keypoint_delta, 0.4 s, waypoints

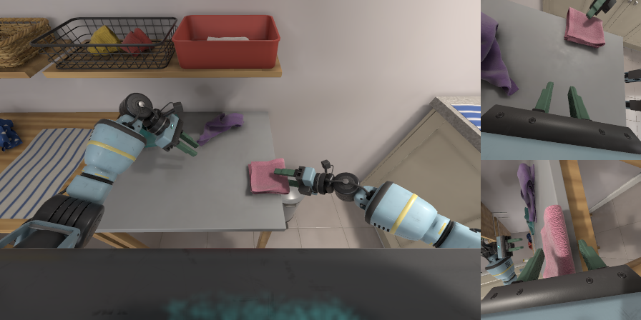R 148 567 367, -79 41 45, 47 88 1, 67. L -161 481 426, 62 78 -2, 0 -3 -100, 30. Base. Head 0 52. Camera 582, 0 79 62, 100 0 0

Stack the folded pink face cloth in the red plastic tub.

R500500500506510500494488500 B500500500
